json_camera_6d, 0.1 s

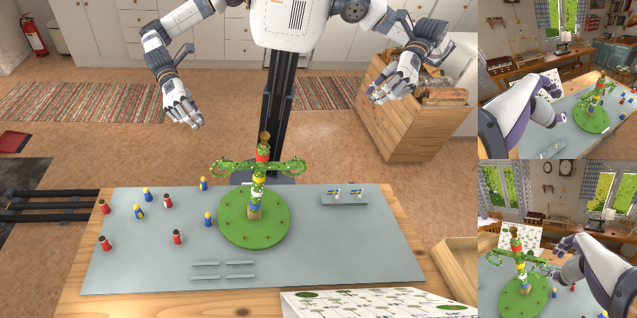R -115 -112 787, 57 74 36, -1 44 -90, 36, tips 15 21 125, 24 72 125, 7 72 126, -10 40 66, -21 39 59. L 369 -178 751, -63 59 51, 13 -57 81, 40, tips 15 -19 124, 24 -75 125, 7 -74 125, -10 -41 66, -22 -39 60. Base. Camera 891, 4 -69 -72
{"right": {"position": [-0.115, -0.112, 0.787], "rotation": [0.820, -0.511, -0.258, -0.007, 0.442, -0.897], "gripper": 0.036, "thumb": [0.015, 0.021, 0.125], "index": [0.024, 0.072, 0.125], "middle": [0.007, 0.072, 0.126], "ring": [-0.010, 0.040, 0.066], "little": [-0.021, 0.039, 0.059]}, "left": {"position": [0.369, -0.178, 0.751], "rotation": [-0.767, -0.579, -0.277, 0.133, -0.566, 0.814], "gripper": 0.040, "thumb": [0.015, -0.019, 0.124], "index": [0.024, -0.075, 0.125], "middle": [0.007, -0.074, 0.125], "ring": [-0.010, -0.041, 0.066], "little": [-0.022, -0.039, 0.060]}, "base": [0.000, 0.000, 0.000]}

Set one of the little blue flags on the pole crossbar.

{"right": {"position": [-0.114, -0.113, 0.787], "rotation": [0.820, -0.512, -0.258, -0.006, 0.442, -0.897], "gripper": 0.036, "thumb": [0.015, 0.021, 0.125], "index": [0.024, 0.072, 0.125], "middle": [0.007, 0.072, 0.126], "ring": [-0.010, 0.040, 0.066], "little": [-0.021, 0.040, 0.058]}, "left": {"position": [0.370, -0.179, 0.751], "rotation": [-0.766, -0.580, -0.278, 0.132, -0.565, 0.814], "gripper": 0.041, "thumb": [0.015, -0.019, 0.124], "index": [0.024, -0.075, 0.125], "middle": [0.006, -0.075, 0.125], "ring": [-0.010, -0.041, 0.066], "little": [-0.022, -0.039, 0.060]}, "base": [-0.007, 0.018, -0.093]}
